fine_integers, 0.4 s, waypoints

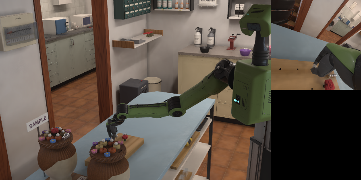R 523 -589 863, 0 0 -100, 22 -98 0, 2, tips 15 34 124, 16 58 125, 6 44 72, -10 40 64. Base. Camera 979 1012 1734, -33 -88 -33, -93 36 -3
52292,-58875,86333,31230,3406,-4,167,1522,3430,12385,1605,5825,12486,620,4368,7243,-984,4035,6421,0,0,0

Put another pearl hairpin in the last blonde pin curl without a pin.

53539,-57200,92920,31510,2362,139,13,1602,4530,12067,1709,4922,12183,622,4372,6849,-984,4033,6029,1,-1,1
